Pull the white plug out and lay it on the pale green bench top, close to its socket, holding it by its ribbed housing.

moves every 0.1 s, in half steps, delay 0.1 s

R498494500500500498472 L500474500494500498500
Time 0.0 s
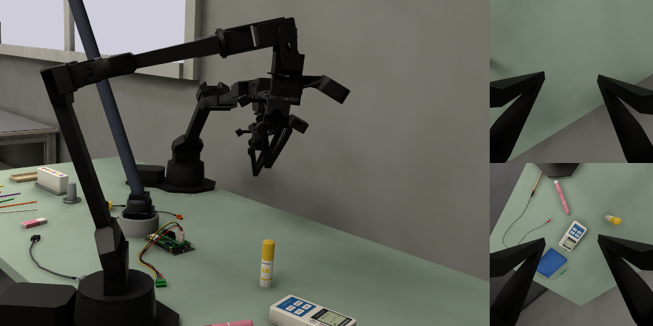C512 R511544465499600500501500600066 L509574570499600501501499600066

R489502522498496504500 L502472508
R475514553494490514500 L507466518
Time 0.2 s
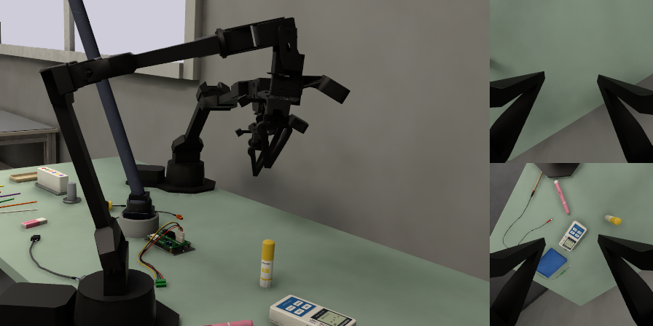C512 R511544465499600500501500600057 L509575570499600502501498600066

R458526589491482522500 L513458536
R443536614489476528500 L521440553
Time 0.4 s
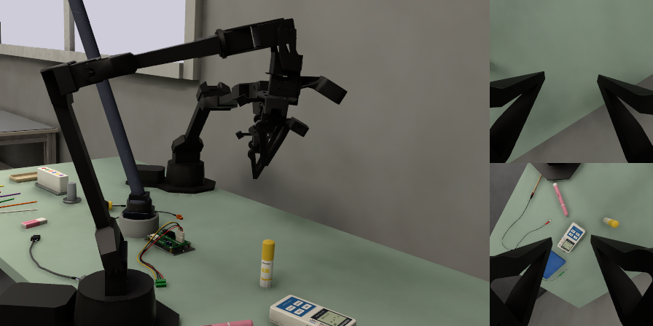C512 R508545471495600498498502600039 L510577571498600504502496600066

R438538628487472530500 L524426563
R438538634489470528500 L524424569
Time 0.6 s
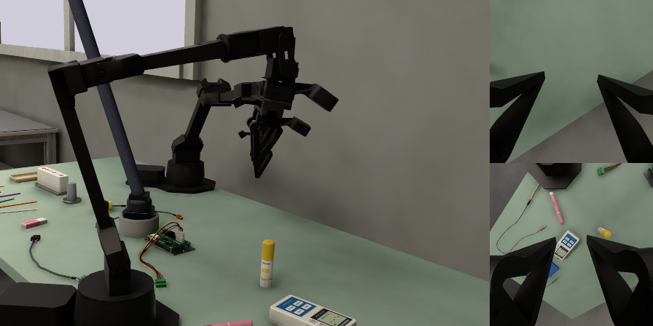C512 R504548480488599494491505600038 L512575576498600503502497600066

R438540634489468528500 L526428571
R438544632489468526500 L526430571
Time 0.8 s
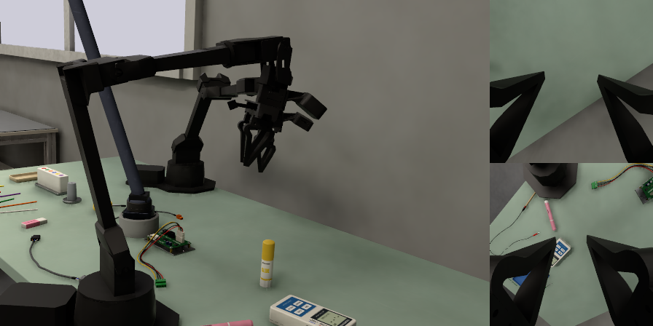C512 R500552491480598490483507598038 L514573581498600503502497600066

R438548630489470526500 L526432571
R440552630489470528500 L524432571
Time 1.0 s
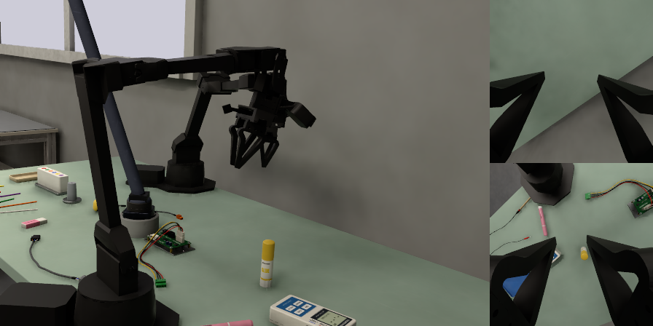C512 R495556500474595485475509596038 L516570586498600503502497600066

R442556628489470528500 L524432571
R442558626489470528500 L524432571
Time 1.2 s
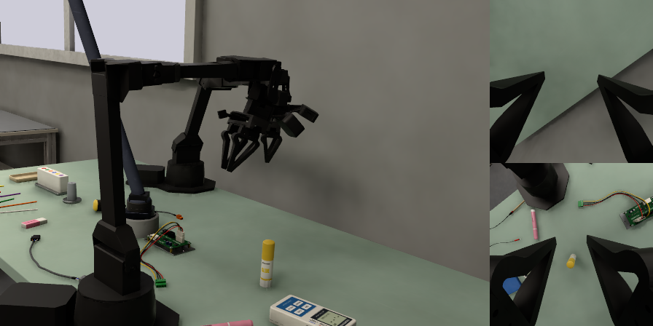C512 R491561510468593480467509594038 L518568591498600503502497600066

R443564624491470528500 L522436565
R445568623491470528500 L518442557
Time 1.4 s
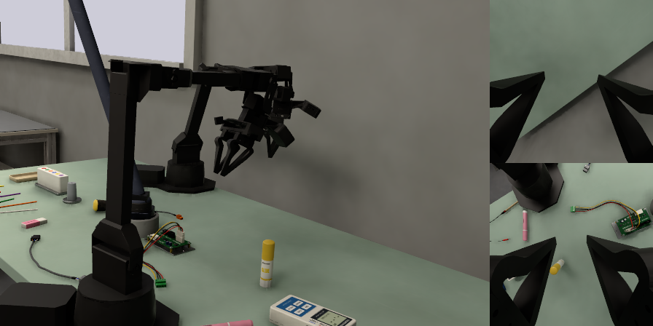C512 R487566520463589474459509591038 L520566595498600503502498600066

R445574621491470530500 L511450540
R445576617491470530500 L505456526
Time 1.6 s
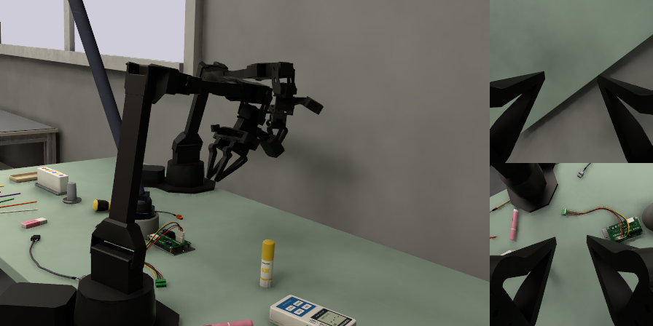C512 R483572529459585469451508587038 L522565599498600502501498600066

R443582612491470530500
R443588608491470528500
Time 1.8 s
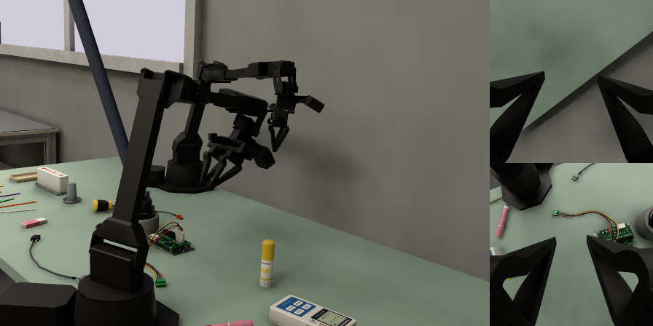C512 R479578537455581463444507583038 L522564599498600502501498600066

R445592593491472526500
R452594575493474524500
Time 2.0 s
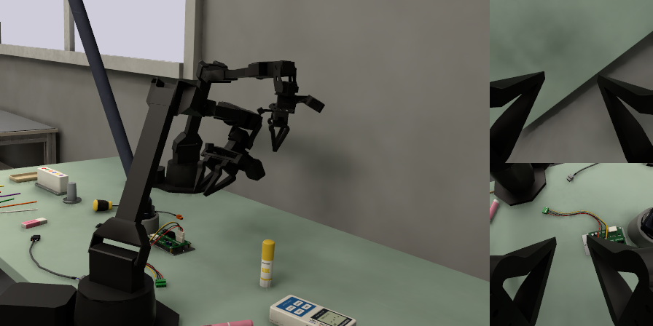C512 R475586545452576457437505578038 L522564599498600502501498600066

R461586549493480520500
R471576527496486514500
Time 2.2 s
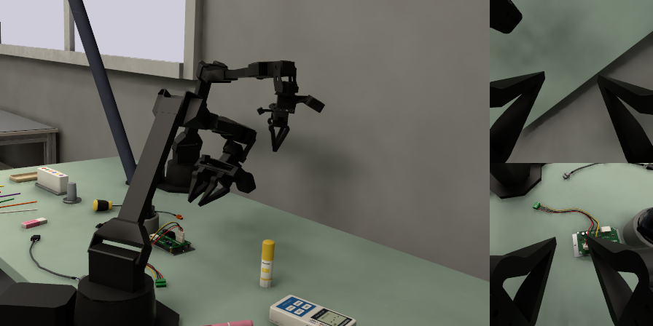C512 R471594549450572452432503574038 L522564599498600502501498600066

R480552513498492510500
R488528508
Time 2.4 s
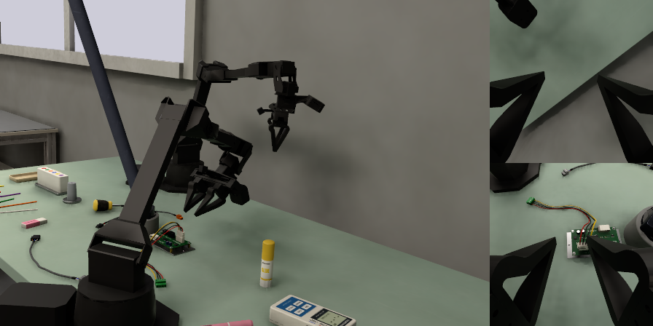C512 R469600550449570449430502572038 L522564600498600502501498600066

R494510506
hold
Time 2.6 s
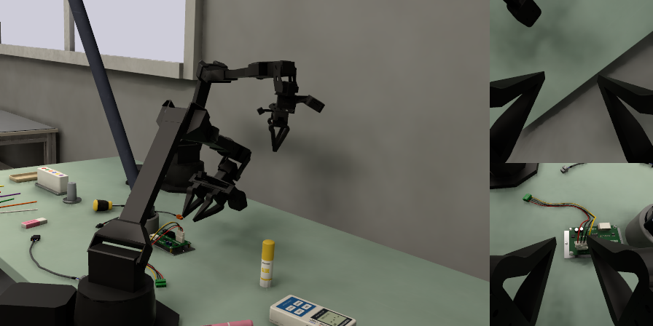C512 R469601551449569449430501571038 L522564600498600502501498600066

R496498502502500500500
R494504504
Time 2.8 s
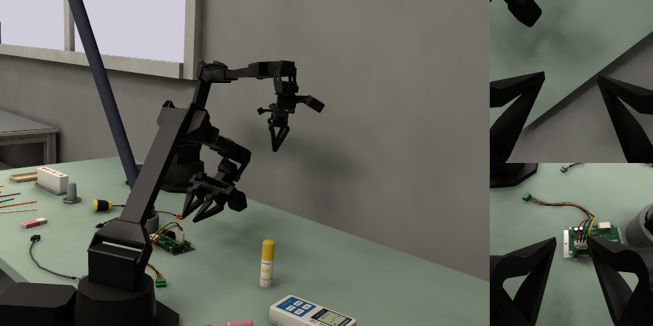C512 R469601551449569449430501571038 L522564600498600502501498600066

R486514508504502502500
R480524509
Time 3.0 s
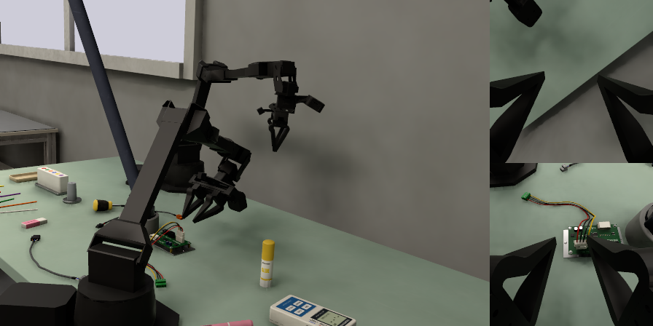C512 R469602551449570450430501572038 L522564600498600502501498600066

R476532509504502504500
R476532507504502502500
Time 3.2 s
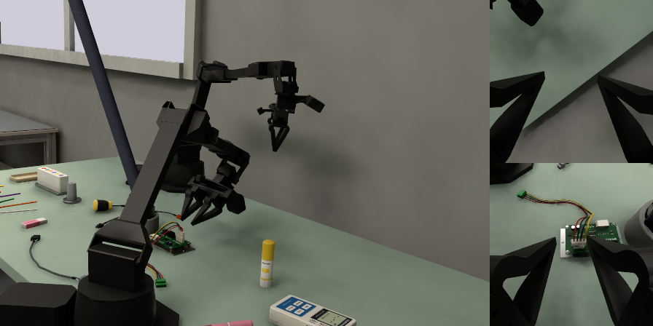C512 R467605552448569450431500572038 L522564600498600502501498600066

R480530505
R484526502502502502500
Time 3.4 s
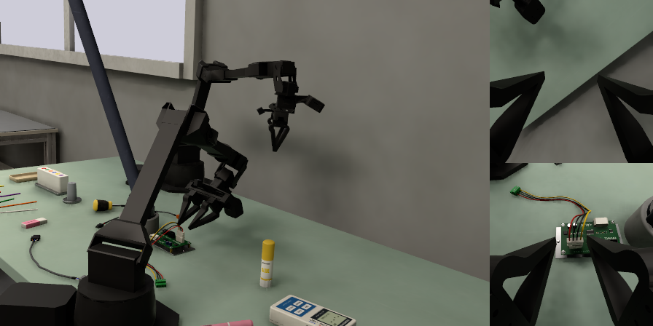C512 R466607552447570451431499573038 L522564600498600502501498600066

R488520500
R492512500
